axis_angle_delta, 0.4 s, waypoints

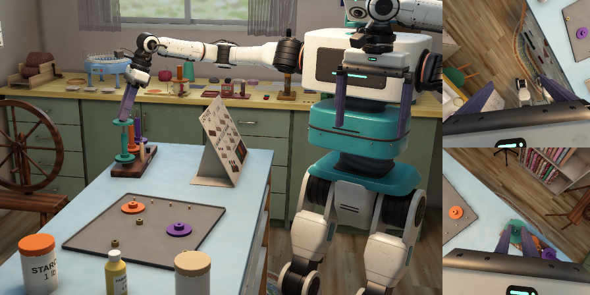R 322 -716 959, 32 -20 -93, -52 -86 0, 25. L 410 161 1101, 0 0 -100, 0 -100 0, 128. Base. Camera 1489 536 1419, -77 -55 -32, -59 81 1

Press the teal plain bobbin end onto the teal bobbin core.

right position: -0.2 -0.1 -3.2; rotation: -0.20 -0.92 0.35 0.1; gripper: 0.0
left position: 0.0 0.0 0.0
base: 0.0 0.0 0.0
